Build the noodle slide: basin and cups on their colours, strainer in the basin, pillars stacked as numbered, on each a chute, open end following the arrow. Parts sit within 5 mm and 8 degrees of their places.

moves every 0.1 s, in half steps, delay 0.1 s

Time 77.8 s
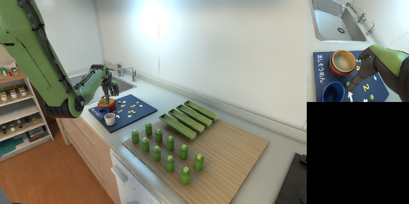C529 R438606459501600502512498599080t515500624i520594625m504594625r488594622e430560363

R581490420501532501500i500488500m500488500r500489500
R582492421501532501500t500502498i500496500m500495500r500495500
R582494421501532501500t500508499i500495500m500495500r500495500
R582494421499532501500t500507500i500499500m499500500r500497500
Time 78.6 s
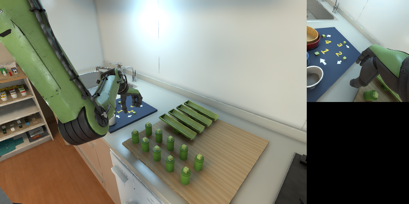C529 R471603426499600503556498583054t515511624i521579625m504579625r488580622e458556331

R581496422499538501500t500501500i500499500m500499500
R579498424497538500500t500505500i500497500m500498500
R575498428499540499500t500499500i500501500m500501500
R572498431499540499500m500501500
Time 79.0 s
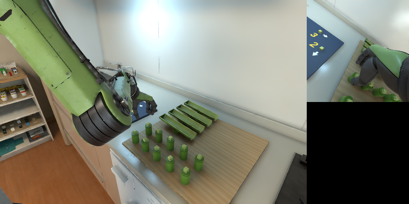C529 R487603410499600502576499565047t515516624i521577626m504578625r488580622e474545320

R571496432499540496500t500499500i500502500m500501500
R569498431497540494500
R568498432499540493500
R568498432500538492500
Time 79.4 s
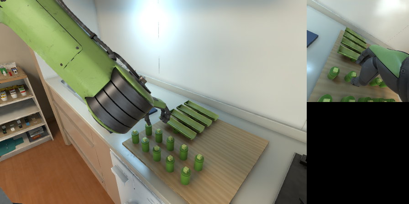C529 R502602395503600501591497541049t515515624i521578625m504579625r488580622e485533314

R568496429500538489500
R569498425499536487500
R574500424499534484500
R574506429499532484500
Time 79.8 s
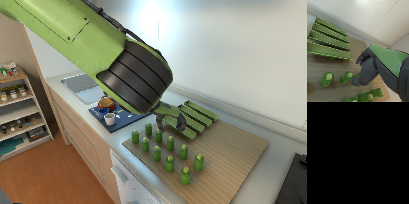C529 R516602380511599500598490516049t515515624i521578625m504579625r488580622e493522311

R556522446503528492500
R533536465508522500500
R513528485507512502500
hold
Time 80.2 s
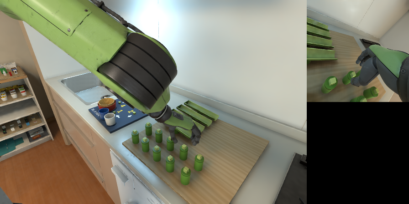C529 R526607370514599501599486497049t515515624i521578625m504579625r488580622e494520310

R500500500500502500500
hold
R500500500500500500500
R500502500t500504500i500496500m500496500r500496500
R500522500498502504500t500505500i500495500m500495500r500495500
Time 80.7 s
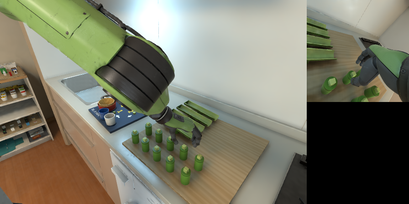C529 R527608370514599501599486496049t515515624i521578625m504579625r488580622e493521310

R499542501497506506500t500505500i500495500m500495500r500495500
R497548503497506508500t500504500i500495500m500495500r500494500
R499538501498504507500t500504500i500495500m500495500r500494500
R500522500t500504500i500495500m500495500r500494500
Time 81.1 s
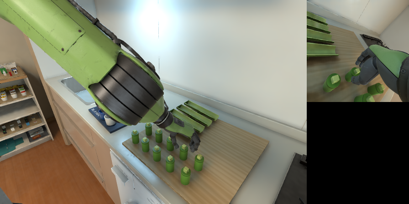C529 R526615370510599499599490493038t515520624i521573626m504573625r488574622e488528311

R500510500t500504500i500494500m500495500r500494500
Rt500504500i500494500m500495500r500494500
Rt500504500i500494500m500495500r500494500
R500500500t500501500i500498500m500499500r500494500
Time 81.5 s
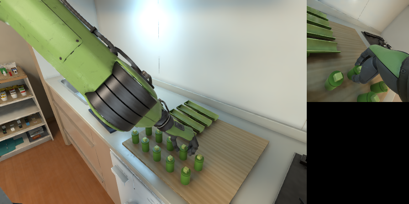C529 R526618370508600499599491493028t515524625i521567626m504567625r488566622e487530312

Rt501511497i500494498m500498499
Rt502522494i499488496m500495498
Rt503529490i499484494m500492497
hold
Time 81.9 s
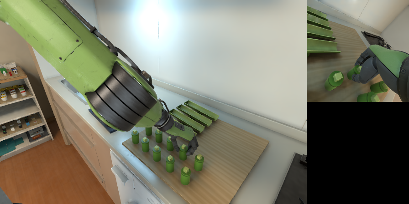C529 R526618370508600499599491493025t515526624i521565626m504566625r488560622e487530312

R500496500t502527490i499482494m501490496r500499500
R500490500t502527491
R497476500499498496500
R494458503496496493500
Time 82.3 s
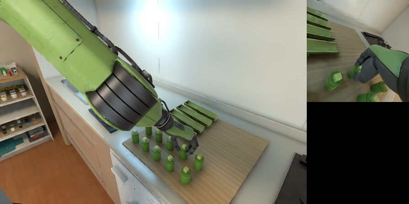C529 R527617370509600499599491493024t515527624i521565626m504567625r488560622e487530312

R493434507490490490500
R488418514488486487500
R478412532488480487500
R466418552492476491500
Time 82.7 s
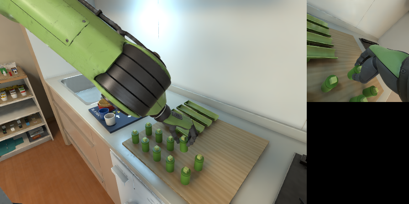C529 R525605372516599494599484500024t515527624i521565626m504566625r488559622e493522311

R449442568499472501500
R436470578504472510500
R430490583507470516500
R432496591507468516500
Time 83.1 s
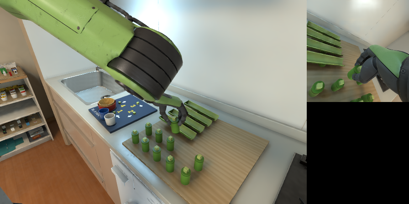C529 R516592384518598496597483518024t515527624i521565626m504566625r488559622e496519315

R434498593505466514500
R436500595504464513500
R434502593504462510500
R433502592503462509500
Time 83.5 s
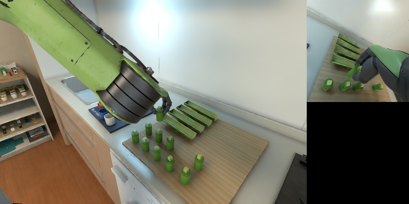C529 R502592403508600502591492540024t515527624i521565626m504566625r488559622e487533319

R433500592503464506500
R432500593501464504500
R432500593503464503500
R430500592503464503500
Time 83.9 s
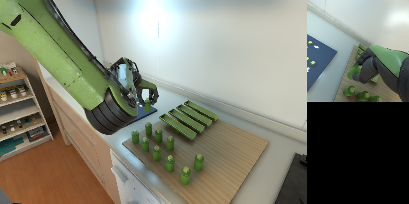C529 R488592423503600505578495563024t515527624i521565626m504566625r488559622e474547330

R432500591503466500500
R430500592503466500500
R430500592503468500500
R429500590503468500500
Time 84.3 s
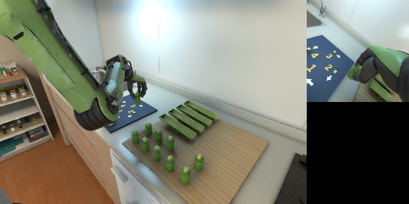C529 R474592442500600507560495580024t515527624i521565626m504566625r488559622e460556345

R430500592503470500500
R429500590503470500500
R430500592504472499500
R430500592504472499500
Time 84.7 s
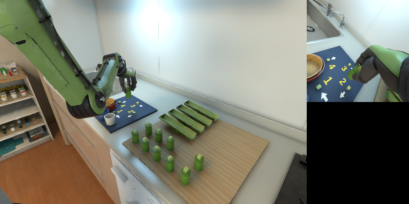C529 R460592461499600508541493591024t515527624i521565626m504566625r488559622e447558362

R432506591507474499500
R436520584507478499500
R449554563503480497500
R465582539497482494500
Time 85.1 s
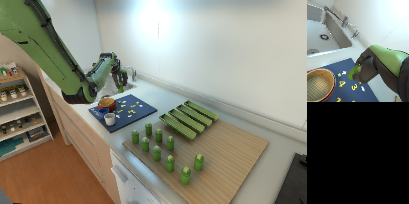C529 R446594480498599511524490597024t515527624i521565626m504566625r488559622e436554377

R481590515496488496500
R493574504497492497500
R499544499
R501516499
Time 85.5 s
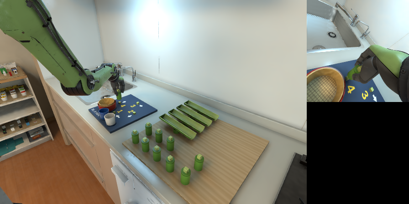C529 R441610485501600509514491599024t515527624i521565626m504566625r488559622e433551385

R501502499500500500500
hold
hold
R500504500
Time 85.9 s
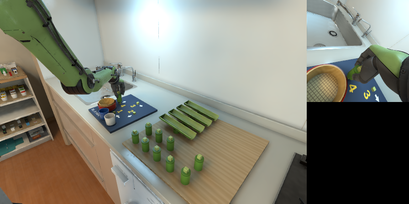C529 R441612485501600509513491599024t515527624i521565626m504566625r488559622e433551385

R499510499
R499512499499498499500
R497512500
R499510501500500500500
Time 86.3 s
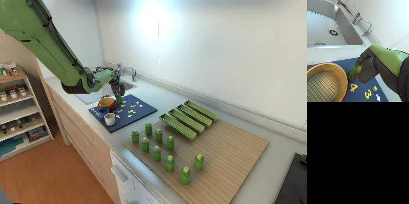C529 R441614485501600508512492599024t515527624i521565626m504566625r488559622e433550386

R500512500
R501512499
R501514499
R501518499
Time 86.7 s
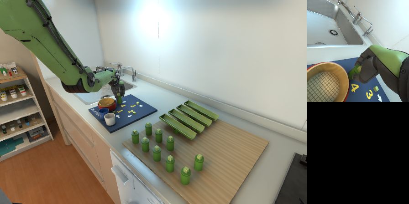C529 R441616485501600509513491599024t515527624i521565626m504566625r488559622e433550387

R501520499
R500520497
R500518497
hold
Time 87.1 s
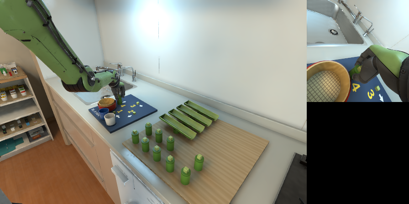C529 R441618485501600509513491599024t515527624i521565625m504566625r488559622e433549388

R501514499
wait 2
R501512499t501514496i499491497m500495498
Rt500499500i500499500m500499500
R501510499t500499500i500501500m500501500r500502500
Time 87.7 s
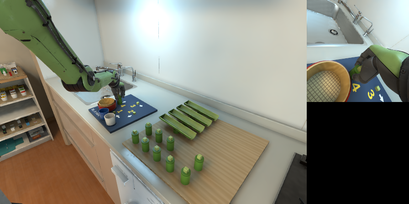C529 R441618485501600509513491599025t515526624i521565625m504566625r488559622e433549388

R500506497t500498500i500503500m500503500r500503500
R500492497t500498500i500504500m500504500r500505500
R500474497t500495500i500507500m500507500r500510500
R500456500t500496500m500505500r500510500
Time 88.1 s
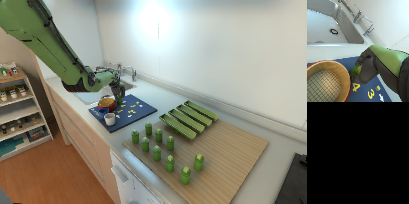C529 R441617485501600508513492599031t515523624i521569626m504570625r488563622e433549387

R500452500i500503500m500502500r500508500
R500466500
Rt500501500
R500500500
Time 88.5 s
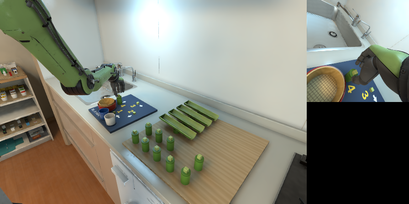C529 R441609485501600508513492599038t515520624i521573626m504573625r488573622e433551385

hold
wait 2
R512480483501506501500t500494500i500505500m500506500r500506500
R523460464500512503500
R537444440501516504500
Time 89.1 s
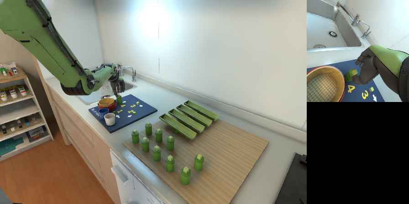C529 R442608484501600508514492599039t515520624i521574626m504574625r488574622e434552383

R541440424501520504500
R547442413498522504500
R550448411497524503500
R553456408497526503500
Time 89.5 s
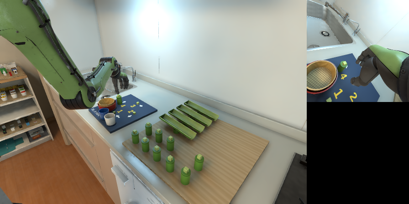C529 R450596469499600509527492596048t515515624i521578626m504579625r488579622e439557369

R553462405499528501500
R556468402499528501500
R556474402499530501500
R556480399499532501500
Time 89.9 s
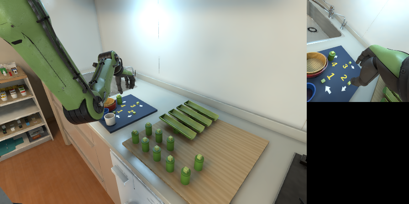C529 R460588450499600508545493589048t515515624i521578626m504579625r488579622e450559352

R556486399497532500500
R557492401497532500500
R557494401497534500500
R556496399497536500500
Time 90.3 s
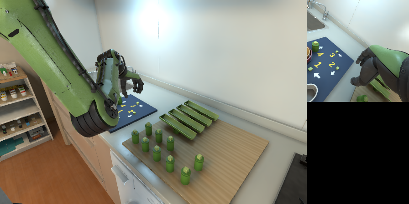C529 R472585429500600508564494577048t515515624i521578626m504579625r488579622e465553334

R556498399496536498500
R557500401497538497500
R556500402496538496500
R554502401497540494500
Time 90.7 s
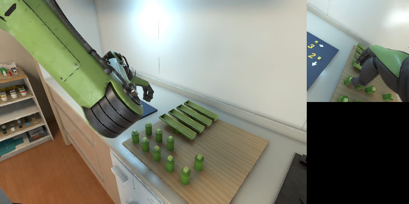C529 R484584408503600506581495558048t515515624i521578626m504579625r488579622e482538319

R552502401496540493500
R553500399496538490500
R552500401495538486500
R553500402493536484500
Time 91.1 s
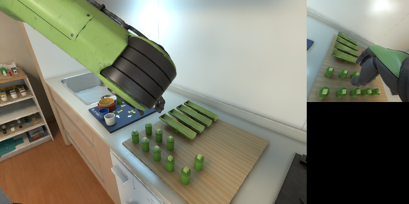C529 R495584388509600502594491534048t515515624i521578626m504579625r488579622e496518312

R553504402492532483500
R553520408493528484500
R551540415496528493500
R540568434504524507500
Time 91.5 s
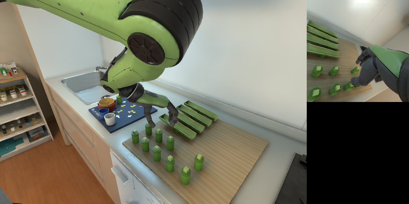C529 R506586368519598495597482513048t515515624i521578626m504579625r488579622e503503313

R525588454511520517500
R512590475515512522500
R504576490514508520500
R501542499
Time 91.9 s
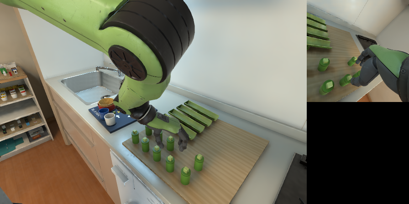C529 R512602357510600498599490498048t515515624i521578626m504579625r488579622e497508305

R500514503
hold
R500500500500500500500
hold
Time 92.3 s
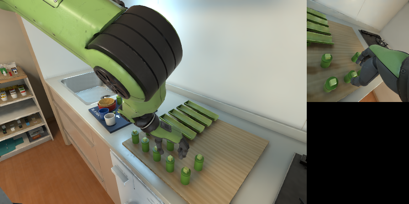C529 R512608357505600501600495496048t515515624i521578626m504579625r488579622e494512303

hold
R499522499500504503500t500505500i500495500m500496500r500495500
R499544496498506504500i500494500m500495500
R497550497498506507500t500505500m500495500r500495500
